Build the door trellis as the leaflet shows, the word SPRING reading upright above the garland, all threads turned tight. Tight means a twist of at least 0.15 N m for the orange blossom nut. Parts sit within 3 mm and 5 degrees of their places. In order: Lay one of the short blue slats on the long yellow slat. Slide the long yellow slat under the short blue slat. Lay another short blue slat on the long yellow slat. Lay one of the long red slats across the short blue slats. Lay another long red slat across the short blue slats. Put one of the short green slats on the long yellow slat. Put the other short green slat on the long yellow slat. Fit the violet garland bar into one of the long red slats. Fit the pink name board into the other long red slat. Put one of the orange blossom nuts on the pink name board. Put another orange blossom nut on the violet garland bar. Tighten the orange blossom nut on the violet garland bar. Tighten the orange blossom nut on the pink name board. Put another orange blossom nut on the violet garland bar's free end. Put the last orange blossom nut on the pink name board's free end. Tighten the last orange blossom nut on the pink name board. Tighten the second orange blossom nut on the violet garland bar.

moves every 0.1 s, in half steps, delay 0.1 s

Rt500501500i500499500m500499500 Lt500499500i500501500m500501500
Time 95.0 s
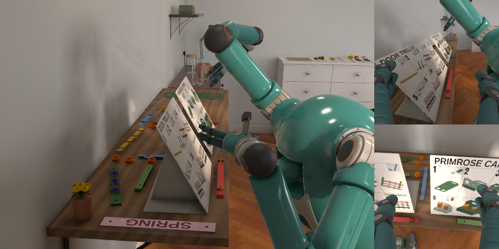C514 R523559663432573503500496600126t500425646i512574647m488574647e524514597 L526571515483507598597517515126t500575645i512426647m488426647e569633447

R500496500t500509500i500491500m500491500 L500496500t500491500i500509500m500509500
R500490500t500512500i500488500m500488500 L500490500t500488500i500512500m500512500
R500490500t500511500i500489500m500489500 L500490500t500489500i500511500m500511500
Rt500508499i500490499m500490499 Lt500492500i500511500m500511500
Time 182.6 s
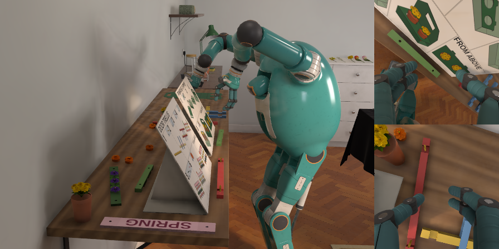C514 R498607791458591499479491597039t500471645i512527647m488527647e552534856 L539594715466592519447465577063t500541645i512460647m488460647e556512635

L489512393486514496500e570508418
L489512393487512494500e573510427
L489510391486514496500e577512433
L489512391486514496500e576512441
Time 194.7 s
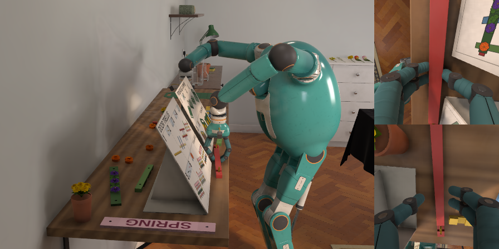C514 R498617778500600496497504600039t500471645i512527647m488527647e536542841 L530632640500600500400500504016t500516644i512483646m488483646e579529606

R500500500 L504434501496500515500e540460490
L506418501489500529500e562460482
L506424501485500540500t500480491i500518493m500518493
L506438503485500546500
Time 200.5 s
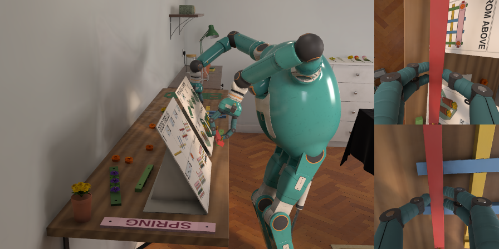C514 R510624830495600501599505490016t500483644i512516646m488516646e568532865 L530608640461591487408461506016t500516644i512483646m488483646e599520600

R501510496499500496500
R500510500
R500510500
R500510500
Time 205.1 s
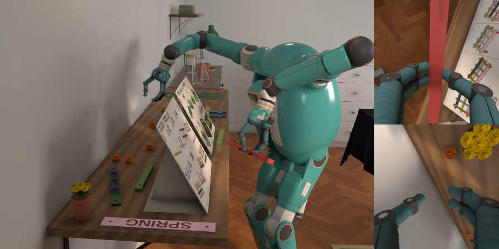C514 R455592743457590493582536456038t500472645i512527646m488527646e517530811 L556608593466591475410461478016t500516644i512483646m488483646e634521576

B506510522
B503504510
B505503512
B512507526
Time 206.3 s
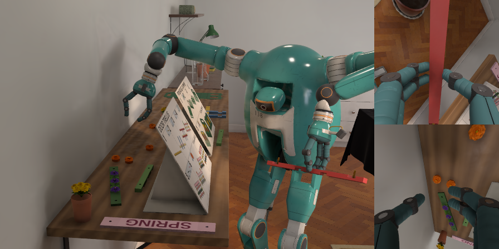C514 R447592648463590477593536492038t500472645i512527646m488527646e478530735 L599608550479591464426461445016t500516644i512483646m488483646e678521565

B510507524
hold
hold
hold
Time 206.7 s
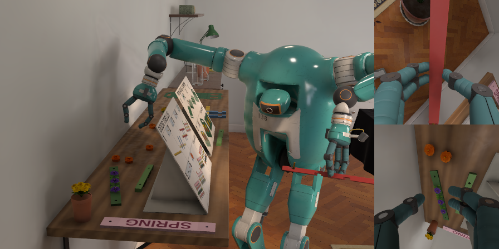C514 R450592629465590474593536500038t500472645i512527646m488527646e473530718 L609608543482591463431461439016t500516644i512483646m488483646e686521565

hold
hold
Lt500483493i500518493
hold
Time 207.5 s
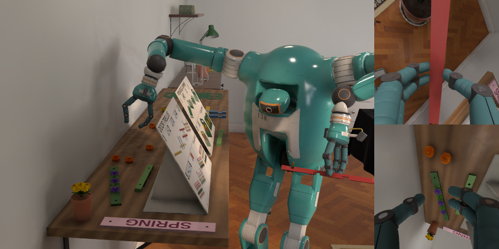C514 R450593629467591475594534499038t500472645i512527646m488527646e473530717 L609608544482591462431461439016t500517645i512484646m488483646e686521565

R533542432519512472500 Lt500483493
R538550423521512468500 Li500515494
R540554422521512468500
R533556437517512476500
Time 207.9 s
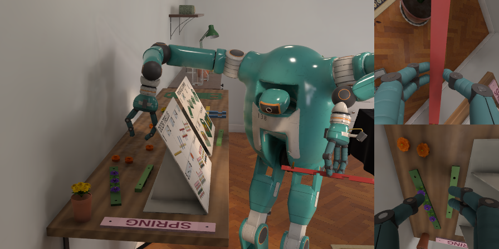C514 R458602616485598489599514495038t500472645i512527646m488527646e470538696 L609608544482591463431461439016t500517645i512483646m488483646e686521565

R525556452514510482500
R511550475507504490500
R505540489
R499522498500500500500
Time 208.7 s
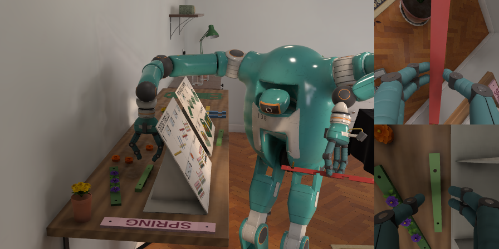C514 R464617605500600500599500489038t500472645i512527646m488527646e473547677 L609608544482591463431461439016t500517645i512483646m488483646e686521565

R497534500
R499550498500502500500
R500556497
R500548500
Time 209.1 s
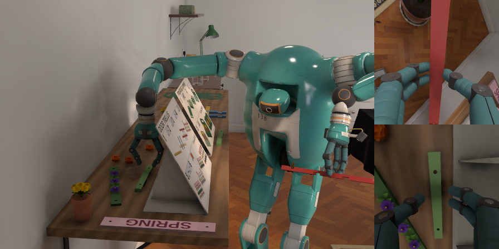C514 R463624605500600500599500489038t500472645i512527646m488527646e473551676 L609608544482591463431461439016t500517645i512483646m488483646e686521565

R500536500
R498518501
R500506500
Ri500501501m500501501
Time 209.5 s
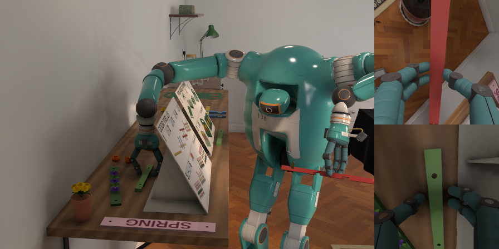C514 R463631605500600500599500488038t500472645i512527646m488527646e474555675 L609608544482591463431461439016t500517645i512483646m488483646e686521565

hold
Rt500503501i500497501m500497501 L497498502m500514495
R500502500t500511500i500489500m500489500 L487488512502496503500
Rt500511500i500488500m500488500 L474474526505492506500
Rt500503499i500497499m500497499 L455458544507490510500
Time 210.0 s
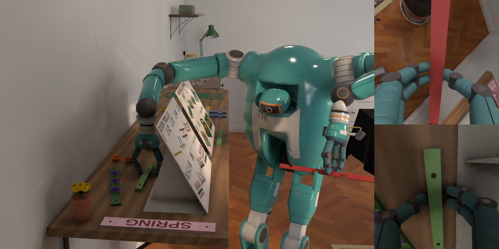C514 R464631604500600500599500489027t500478645i512522647m488522647e474555675 L607606546481591463433461437016t500517645i512483646m488483646e685521565

Rt500511496i500491497m500491497 L442446559511486515500
Rt500520491i500484494m500485494 L435440564513484515500e459466490
Rt500526488i500479492m500479492 L435440567513482515500
L433438568513482515500
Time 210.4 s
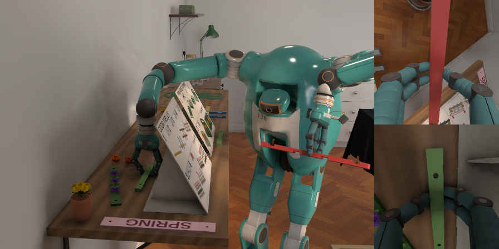C514 R463632604500600500599500488017t500483644i512517646m488517645e474555675 L594594559475591468444460427016t500517645i512483646m488483646e678516563

Rt500524488i500480492 L435438567513484515500
L436438566513484515500e441460500
R500496500i500481492e500490500 L440444560514484512500e445460505
R500482500t500523489m500482493 L453456548511488509500e455470505
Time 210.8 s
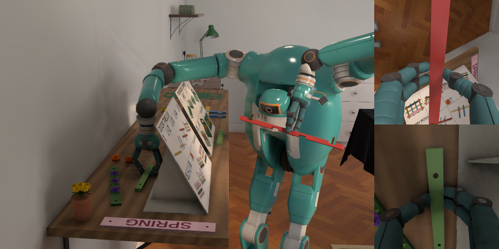C514 R463632604500600500599500489016t500483644i512516646m488516645e474555675 L580581573469591473459462417016t500517645i512483646m488483646e666508562

R498462501498498501500 L469470532507492507500e471480504
R494444512496492505500 L486488515
R488428524493482510500t500522490i500482493 L495496504
R478420541488470518500 L500498500501500502500
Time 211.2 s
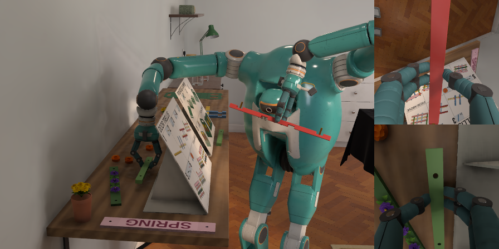C514 R462622606497600498600503493016t500483644i512517646m488517646e473550678 L574576579467591476465464413016t500517645i512483646m488483646e658503563

R471426555488460524500
R468428562488456528500
R468428562489456530500
R468432558491460531500
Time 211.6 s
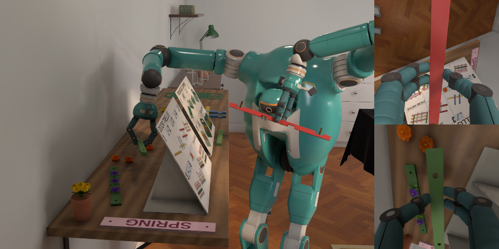C514 R456605618480597485595523522016t500484644i512517646m488517646e470539697 L574576579466591476465464413016t500517645i512483646m488483646e659503563

R471442553494464529500t500521490m500483493
R479456540496472522500
R485468528499482516500
R492484513500492507500
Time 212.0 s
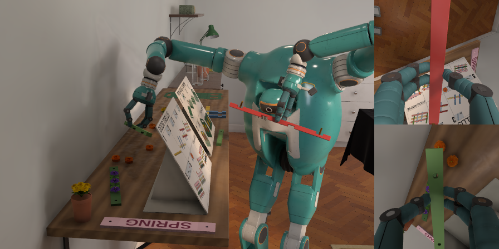C514 R450594628466591474580542542016t500484644i512517646m488517646e472531715 L574576579466591476465464413016t500517645i512483646m488483646e659503563

hold
R500500500500500500500
hold
B499499499
B493496491
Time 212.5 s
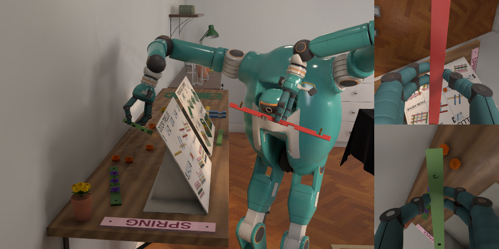C514 R449592629465590474579544544016t500484644i512517646m488517646e473530718 L574576579466591476465464413016t500517645i512483646m488483646e659503563

B481490475
B468483458
B458478445
R500498510 B451475437
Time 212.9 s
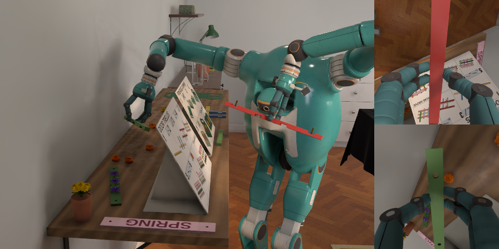C514 R448593647463590477582543539016t500484644i512517646m488517646e478530735 L568576589465591479459465416016t500517645i512483646m488483646e652503568

B450474435
B452475438
B458478446
B468483458
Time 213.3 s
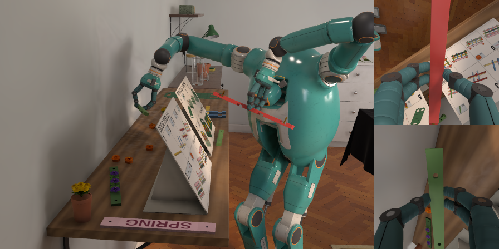C514 R450592703459590484587544522016t500484644i512517646m488517646e496530782 L557576623461591486444464425016t500517645i512483646m488483646e635503585

B481490475
B494497490
B497496493
B492490485
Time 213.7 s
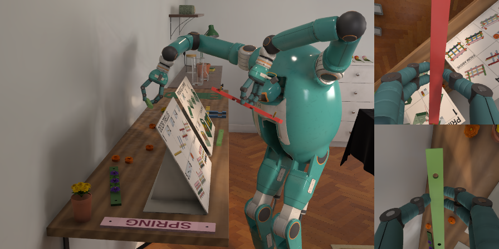C514 R455592728458590487589544514016t500484644i512517646m488517646e508530803 L555575639460591489438464431016t500517645i512483646m488483646e629503593

B485482473
B479476464
B474471457
B471469453
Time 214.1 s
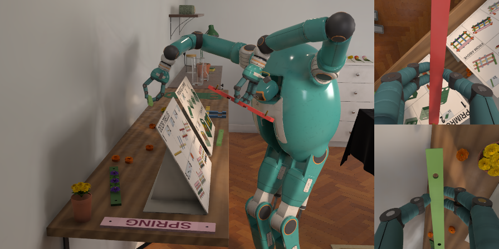C514 R457592748457590491590544507016t500484644i512517646m488517646e515530819 L550575651459591492433464435016t500517645i512483646m488483646e621503601

B470468450
B470468450
B472470453
B476473459
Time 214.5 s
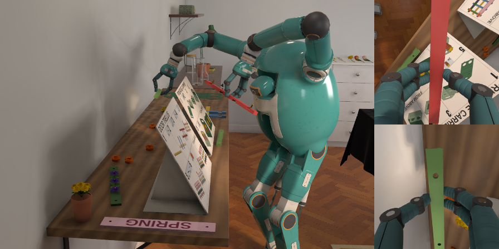C514 R467592790456590497590543494016t500484644i512517646m488517646e535530851 L544576681459591498424465446016t500517645i512483646m488483646e607503621

B480478466
B485483474
B491490484
B497496493
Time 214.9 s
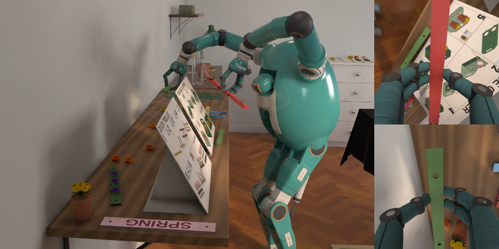C514 R478592819456590501589543484016t500484644i512517646m488517646e552530873 L543576702459591502418464455016t500517645i512483646m488483646e599503636

B499497495
B497491489
B494484481
B491478473
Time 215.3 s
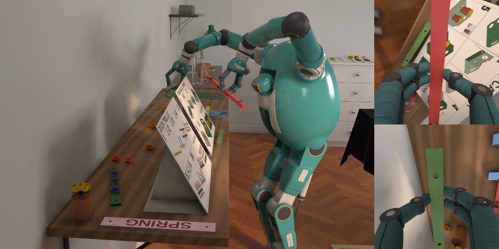C514 R480592825456590503588543482016t500484644i512517646m488517646e556530878 L542576706459591504417465457016t500517645i512483646m488483646e596503639

B489473467
B488470463
B487468459
B487466457
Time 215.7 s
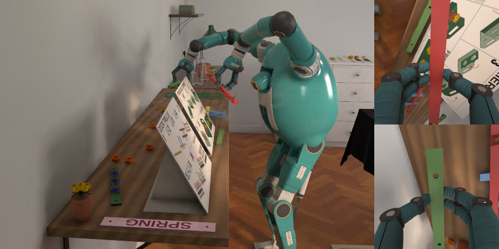C514 R489592852457590507586544474016t500484644i512517646m488517646e569530896 L539576727460591508413464465016t500517645i512483646m488483646e587503655

B486466457
B487467459
B488469461
B489473465
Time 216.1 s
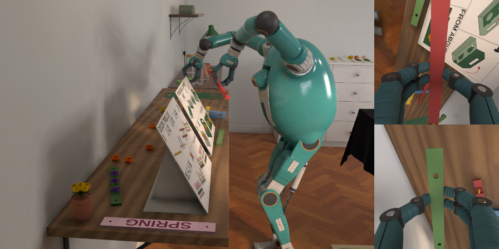C514 R505593885458590513582543463016t500484644i512517646m488517646e590530918 L539576755461591513410464477016t500517645i512483646m488483646e576503677

B491477471
B493482477
B495488484
B497494492
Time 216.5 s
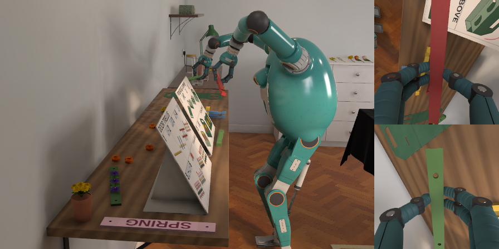C514 R519592907459590516578543455016t500484644i512517646m488517646e607530932 L540576775462591516408464485016t500517645i512483646m488483646e570503693

hold
hold
hold
hold
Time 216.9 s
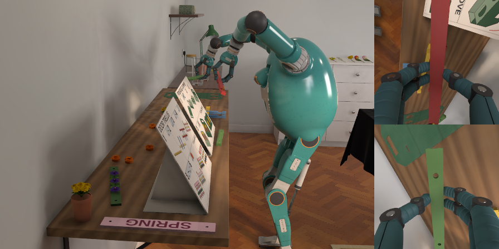C514 R521592910460590517578543454016t500484644i512517646m488517646e610530934 L541576777462591517408464486016t500517645i512483646m488483646e570503695

hold
hold
hold
L501512514498502498500
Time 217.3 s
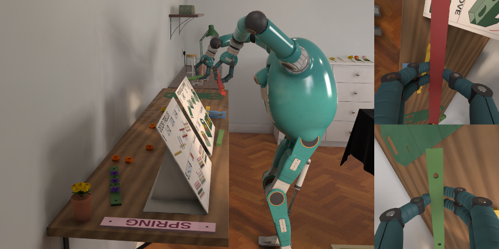C514 R521592910460590517578543454016t500484644i512517646m488517646e610530934 L541576777462591517408464486016t500517645i512483646m488483646e570503695

L503524530495504494500
L505540548493504489500
Rt500520491m500482493 L508552564491506487500
L509562573491508485500e441516598
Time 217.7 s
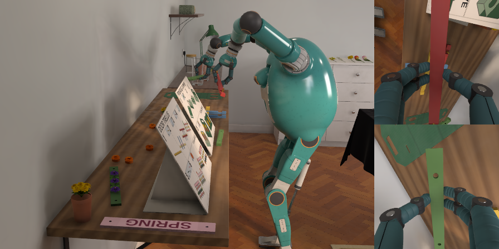C514 R521592910460590517578543454016t500484644i512517646m488517646e610530934 L542581783467593515406468489016t500517645i512483646m488483646e564504703

L509562575491508485500e447522601
L509564575491508485500e453532599
L509564577491510485500e459540598
L510564579492510483500e469546595
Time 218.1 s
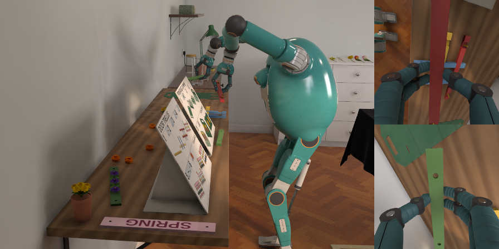C514 R521593910460590517578543454016t500483644i512517646m488516646e609531934 L544595799479597509402479497016t500517645i512483646m488483646e551509725

Ri500483493 L509566577492510483500
L509562575493510485500
L509566573493508485500
L508566564495506486500
